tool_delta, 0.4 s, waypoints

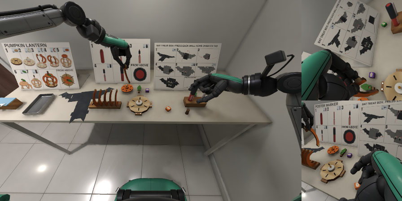R 173 267 280, -75 65 -12, -16 -1 99, 34, tips 15 13 124, 15 81 125, 7 43 74, -10 40 66, -22 39 59. L -119 232 437, 6 100 7, -82 9 -57, 0, tips 15 -39 124, 25 -52 126, 5 -53 125, -10 -41 59, -20 -38 54. Base. Head 0 40. Camera 486, 0 74 68, 100 0 0

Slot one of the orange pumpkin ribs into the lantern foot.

R500500500500500500501t500500500i500500500m500500500r500500500l500500500 L516466515499506555500t504469485i494518491m500513492r500500500l500500500 B500500500 E501500
